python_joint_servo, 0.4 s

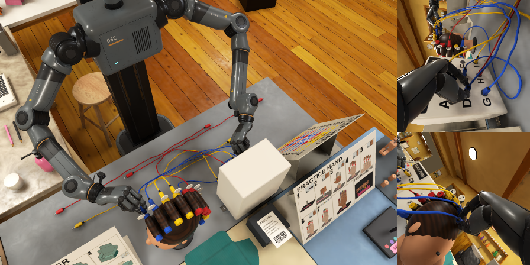R joints 14 55 -23 85 -17 27 53, 665 -275 261, 73 35 -58, 32 58 75, 0, tips 15 35 123, 24 56 125, 6 45 64, -14 43 57. L joints 36 63 -67 93 18 4 -3, 656 189 122, 74 -4 -67, -13 97 -21, 1, tips 17 -33 123, 24 -56 125, 6 -45 63, -14 -43 56. Torso joints 710. Camera 1031 -275 1196, -45 29 -84, 56 83 -1
right.servo_j([0.239, 0.966, -0.407, 1.484, -0.293, 0.472, 0.931])
right.gripper.move(0.000)
right.move_thumb(0.015, 0.035, 0.123)
right.move_index(0.024, 0.056, 0.125)
right.move_middle(0.006, 0.045, 0.064)
right.move_ring(-0.014, 0.043, 0.057)
left.servo_j([0.630, 1.098, -1.164, 1.615, 0.306, 0.077, -0.061])
left.gripper.move(0.001)
left.move_thumb(0.017, -0.033, 0.123)
left.move_index(0.024, -0.056, 0.125)
left.move_middle(0.006, -0.045, 0.063)
left.move_ring(-0.014, -0.043, 0.056)
torso.move(0.710)

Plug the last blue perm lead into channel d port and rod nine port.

right.servo_j([0.244, 0.965, -0.411, 1.479, -0.293, 0.472, 0.931])
right.move_thumb(0.022, 0.058, 0.113)
right.move_index(0.022, 0.033, 0.114)
left.servo_j([0.626, 1.100, -1.161, 1.620, 0.304, 0.073, -0.062])
left.gripper.move(0.000)
left.move_thumb(0.020, -0.057, 0.114)
left.move_index(0.022, -0.035, 0.115)
left.move_ring(-0.013, -0.043, 0.056)
